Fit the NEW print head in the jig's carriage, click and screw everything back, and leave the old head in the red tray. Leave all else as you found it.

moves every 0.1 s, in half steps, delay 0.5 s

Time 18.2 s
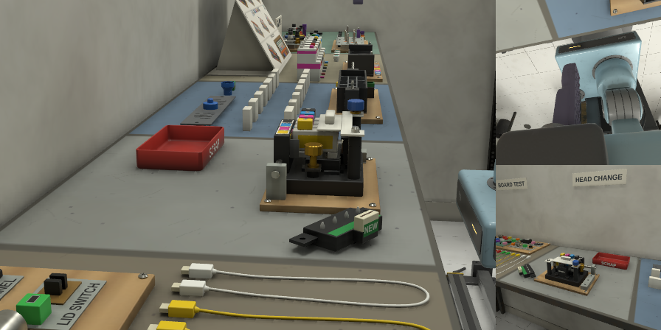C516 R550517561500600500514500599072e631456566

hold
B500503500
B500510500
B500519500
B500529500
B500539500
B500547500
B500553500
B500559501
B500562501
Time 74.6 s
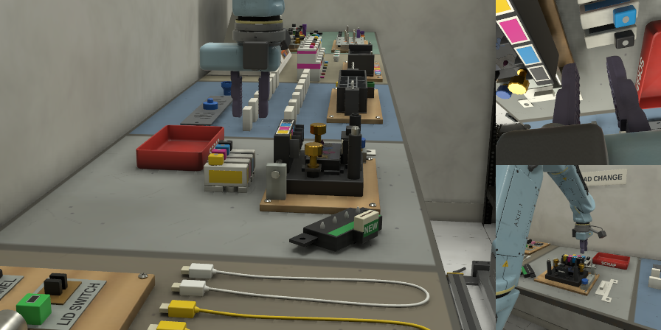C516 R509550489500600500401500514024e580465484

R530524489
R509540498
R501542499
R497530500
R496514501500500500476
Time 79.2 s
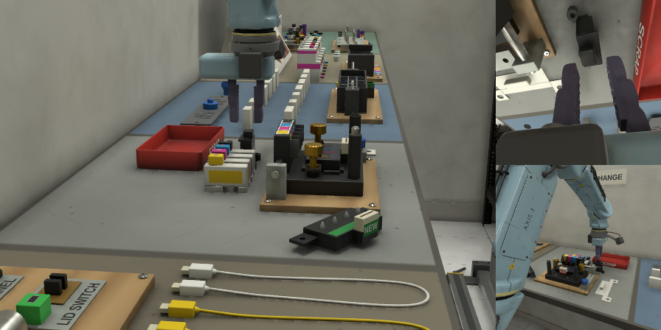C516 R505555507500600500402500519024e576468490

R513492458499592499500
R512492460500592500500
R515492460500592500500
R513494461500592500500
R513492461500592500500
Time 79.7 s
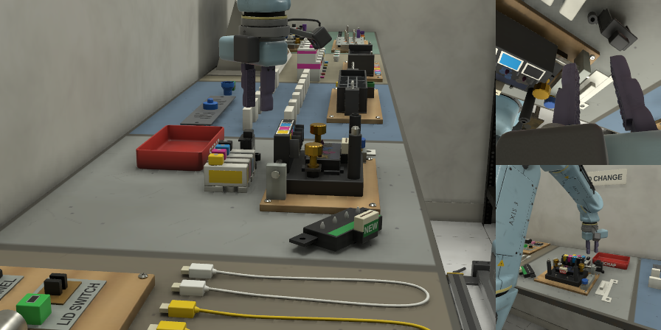C516 R509550497499600500442500582027e581464482

R513492461499590499500
R512492462499590499500
R512494462500590500500
R513494461500590500500
R513492461499590499500
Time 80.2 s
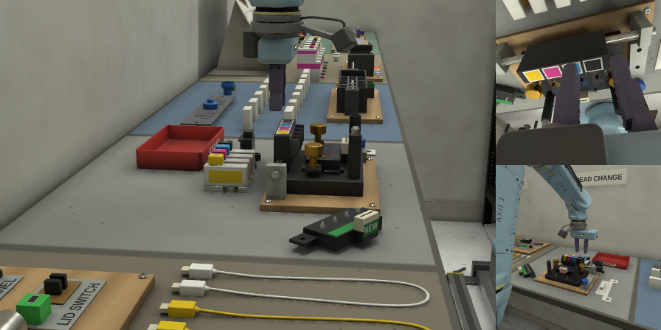C516 R512548486499600500524500597027e586462475

R513492461499590499500
R515494463500590500500
R512508468500578500500
R507534478500552500500e493504480
R503554489500526500500
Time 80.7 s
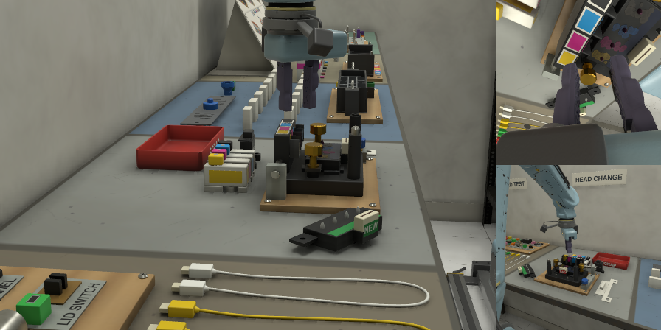C516 R516546476500600500589500545027e590461470

R502554496500510500500
R501542501
R501524499
R503510497500500500473
hold
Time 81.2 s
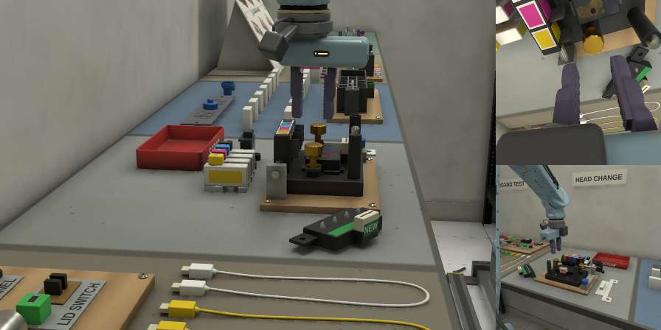C516 R519548467500600500597500475027e592460466

hold
hold
hold
hold
R499500501
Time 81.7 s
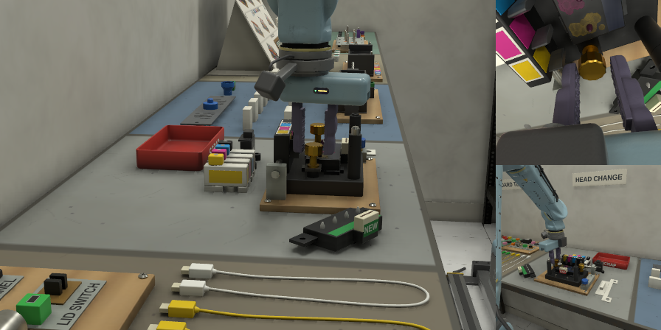C516 R520557466500600500596500471025e589462464

hold
hold
hold
R500500497500454500500
R499500493500410500500
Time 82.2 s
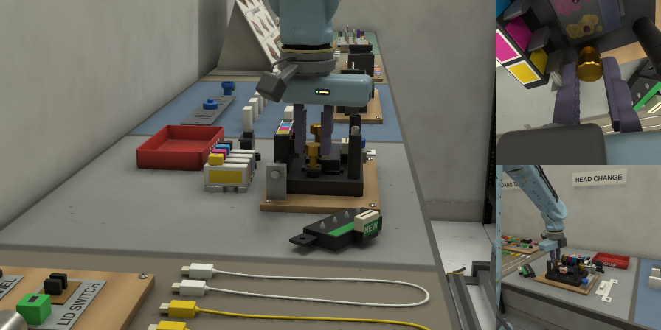C516 R520557466500600500596500470020e589462464

R502500493500394500500
R503500492500394500500
R505500493500392500500
R506500495500392500500
R507500496500392500500
R507500499500394500500
R508500500500392500500
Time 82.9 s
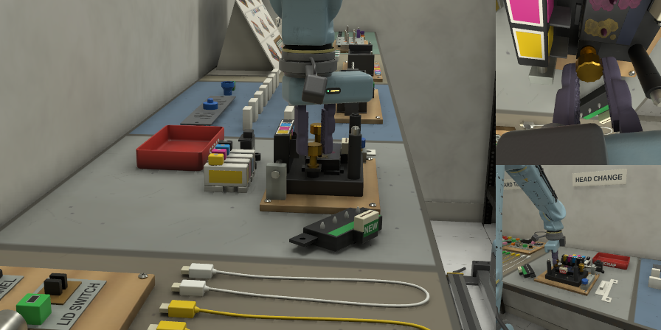C516 R521557464500600500595500532020e589461465

R507500502500394503500
R507500502500406503510
R500500497500476500507
R495500494500554500500
R490500495500596500500
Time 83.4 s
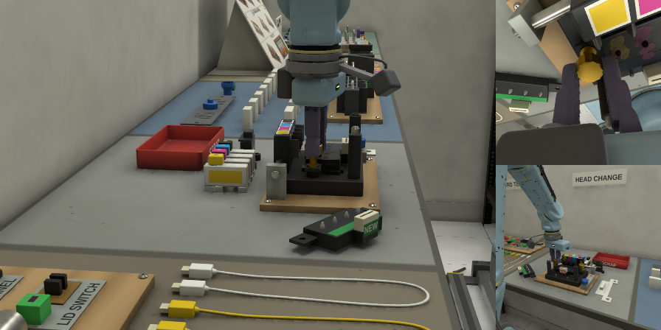C516 R523557463501600500524500597020e590461469

R487498498500606500500
R487500501500608500500
R488500505500608500500
R491500508500606500500
R492500510500608500500
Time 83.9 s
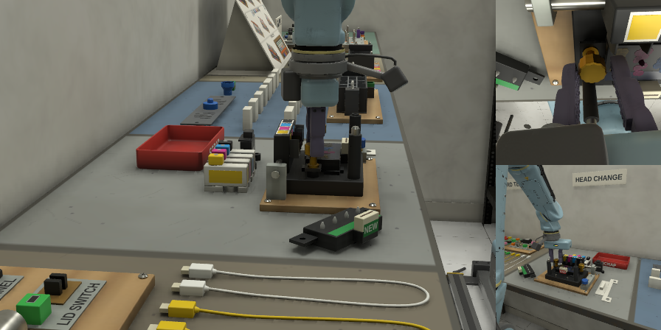C516 R523557463500600500505500600027e591460470

R494500511500608500500
R497500511500606500500
R501500510499602501485
R504500504500536500500
R504500496500448500500
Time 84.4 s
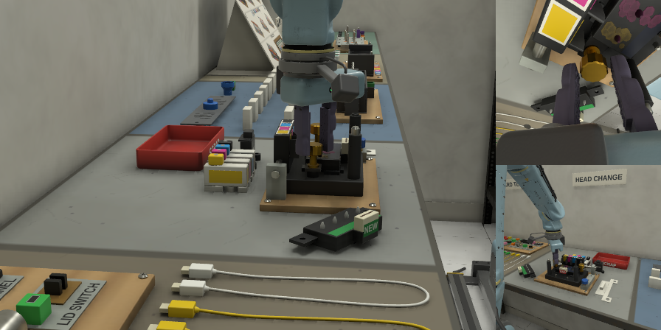C516 R521557464500600500588500548027e589461467

R503500492500402500500
R503500492500394500500
R506500492500392500500
R507500493500392500500
R507500496500394500500
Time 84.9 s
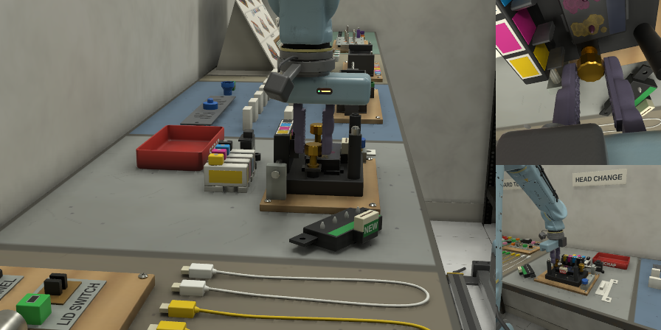C516 R520557466500600500599500488021e589462465

R509500498500394500500
R508500500500396500500
R508500500500398500500
R508500503500398500510
R503500500500450500507
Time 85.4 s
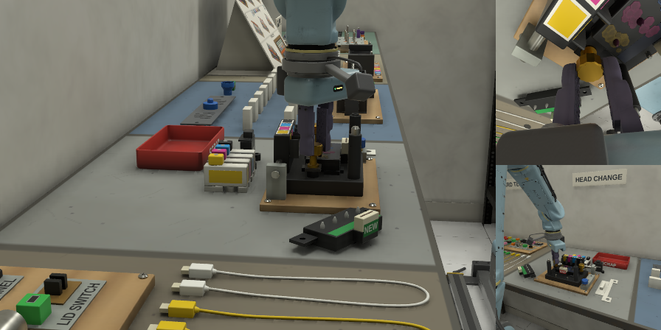C516 R522557463500600500564500577020e590461468

R496500496500530500500
R492500494500584500500
R489500497500600500500
R489500499500602500500
R490500504500604500500
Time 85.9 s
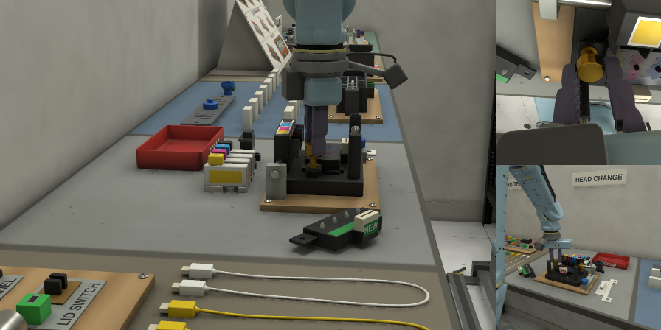C516 R524557463500600500477500597026e591460471

R490500507500606500500e494504481
R491500508500606500500
R491500508500606500500
R495500512500606500500
R499500511500606500500
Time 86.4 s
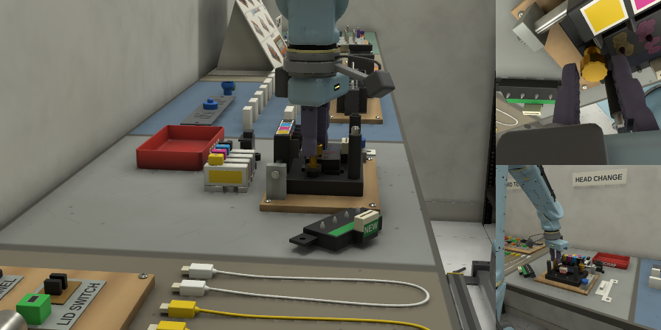C516 R522557463500600500554500584028e590461469

R504500507500574500485
R504500499500490500500
R505500493500422500500
R503500492500396500500
R505500493500392500500
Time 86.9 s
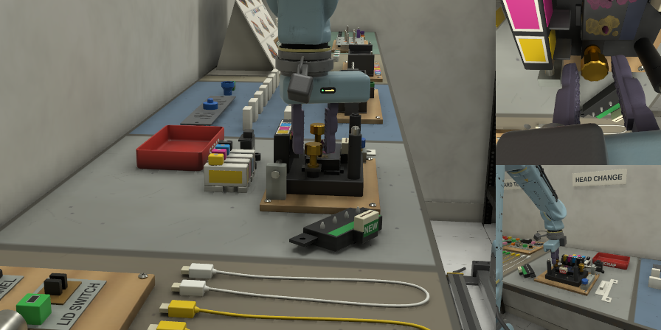C516 R520557465500600500600500500028e588462465

R506500495500392500500
R506500495500390500490
R507500496500394500500
R509500498500396500500
R508500500500398500500
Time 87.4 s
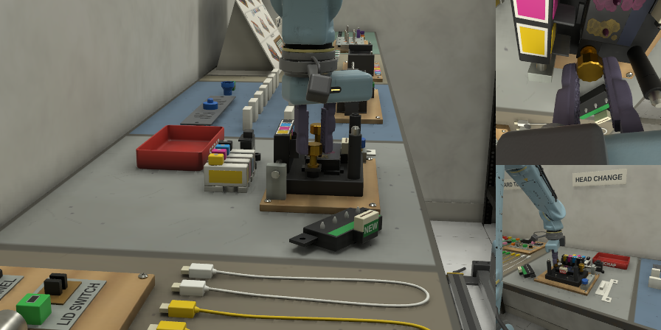C516 R521557464500600500593500536020e589461466

R507500502500396500500
R507500502500416500510
R499500499500490500507
R493500493500562500500
R489500494500594500500
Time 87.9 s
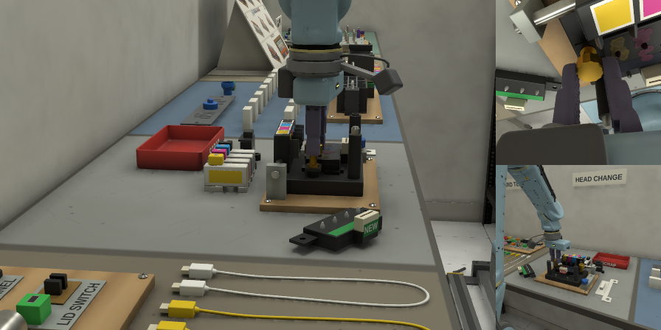C516 R523557463500600500520500598020e591461469

R487500498500602500500
R489500502500604500500
R491500505500604500500
R491500508500606500500
R490502509500606500500
